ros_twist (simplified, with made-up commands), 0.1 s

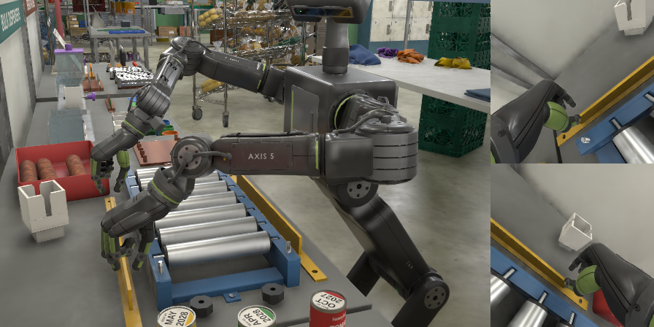R 580 -11 1017, 7 1 -100, 99 14 7, 8, tips 15 30 125, 15 63 126, 6 44 74, -10 40 66, -22 39 60. L 578 355 1020, 8 -1 -100, -99 13 -8, 8, tips 15 -30 125, 15 -63 126, 6 -44 75, -10 -40 66, -21 -39 59. Base. Camera 623 1147 1457, -29 -90 -32, -95 31 0

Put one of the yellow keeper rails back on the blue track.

right_twist: {linear: {x: 0.003, y: -0.018, z: -0.072}, angular: {x: 0.00, y: 0.00, z: 0.00}}
right_gripper: {position: 0.008}
right_thumb: {thumb_x: 0.000, thumb_y: 0.000, thumb_z: 0.000}
right_index: {index_x: 0.000, index_y: 0.000, index_z: 0.000}
right_middle: {middle_x: 0.000, middle_y: 0.000, middle_z: 0.000}
right_ring: {ring_x: 0.000, ring_y: 0.000, ring_z: 0.000}
right_little: {little_x: 0.000, little_y: 0.000, little_z: 0.000}
left_twist: {linear: {x: -0.002, y: 0.005, z: -0.076}, angular: {x: 0.00, y: 0.00, z: 0.00}}
left_gripper: {position: 0.008}
left_thumb: {thumb_x: 0.000, thumb_y: 0.000, thumb_z: 0.000}
left_index: {index_x: 0.000, index_y: 0.000, index_z: 0.000}
left_middle: {middle_x: 0.000, middle_y: 0.000, middle_z: 0.000}
left_ring: {ring_x: 0.000, ring_y: 0.000, ring_z: 0.000}
left_little: {little_x: 0.000, little_y: 0.000, little_z: 0.000}
cmd_vel: {linear: {x: 0.000, y: 0.000}, angular: {z: 0.00}}
